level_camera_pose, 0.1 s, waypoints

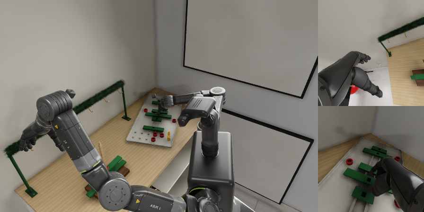R -21 975 1298, -41 91 9, 22 0 98, 22, tips 14 21 124, 15 73 126, 7 44 74, -10 40 66, -22 39 59. L -396 552 549, 0 100 0, 98 0 -21, 96, tips 15 12 123, 21 -106 124, 4 -106 125, -13 -107 122, -28 -104 102. Base. Camera 1031, -1 58 82, 100 2 0
R495744575459591509522500598022t500500500i500500500m500500500r500500500l500500500 L401638387500600500598500479096t500500500i500500500m500500500r500500500l500500500 B500500500

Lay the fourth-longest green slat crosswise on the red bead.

R495746576459591509522500598023t500499500r500500499 B501500500
